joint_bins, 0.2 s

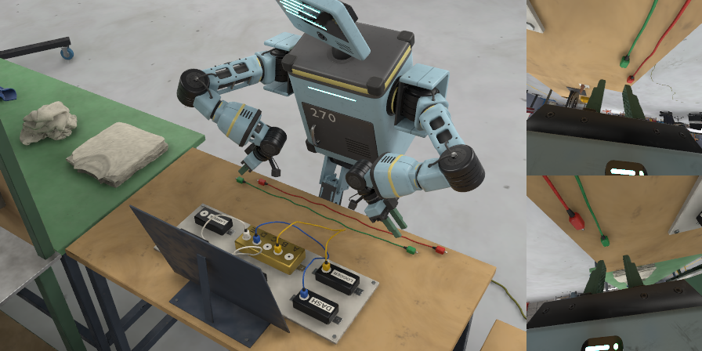R joints 116 29 -124 134 -95 101 16, 287 -255 99, -1 -63 -78, 100 -2 0, 32. L joints 112 46 -122 136 -106 107 4, 295 325 98, -2 63 -77, -100 -3 1, 32. Torso joints 476. Base. Camera 1569 840 1419, -61 -48 -63, -57 82 -8

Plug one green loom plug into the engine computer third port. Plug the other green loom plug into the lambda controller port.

112 116 111 122 118 135 143 73 113 112 113 119 118 135 145 73 128 128 128 128
